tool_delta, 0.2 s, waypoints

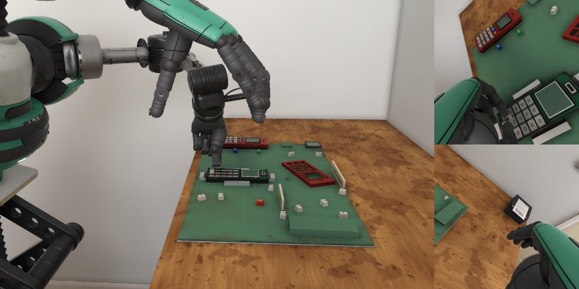R -13 110 479, 0 100 0, 100 0 -7, 96, tips 15 -12 123, 21 106 124, 4 106 125, -13 107 122, -28 104 102. L -2 335 870, -1 99 -14, -3 -14 -99, 2, tips 18 -34 106, 18 -58 108, 7 -44 66, -10 -41 59, -22 -41 53. Base. Camera 365, 0 31 95, 100 0 0

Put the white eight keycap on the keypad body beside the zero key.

R500500500 L498499503507501503498t500498498i500503498m500500500r500500500l500500500 B500500500
